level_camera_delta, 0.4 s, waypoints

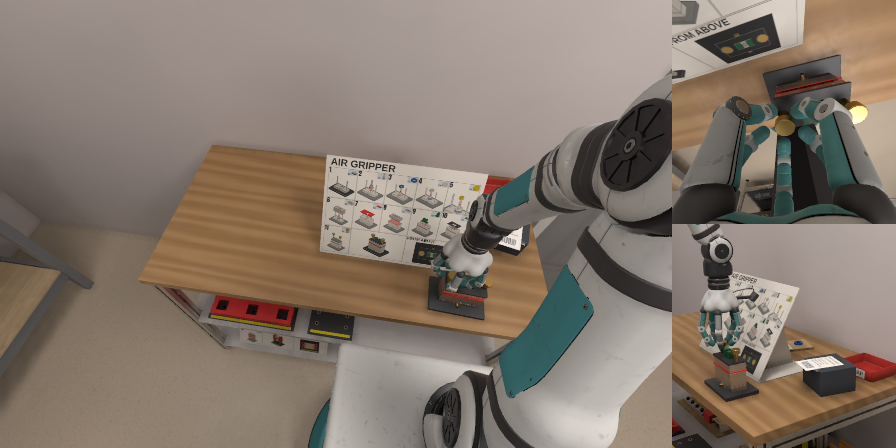R 295 732 355, 0 100 0, 19 0 -98, 38, tips 0 -27 147, 26 -8 147, 16 22 147, -16 22 147, -26 -8 147. Base. Camera 867, 0 82 57, 100 0 0

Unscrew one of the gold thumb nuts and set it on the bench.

R501501500500493500486t500507500i492503500m496493500r504493500l508503500 B500500500
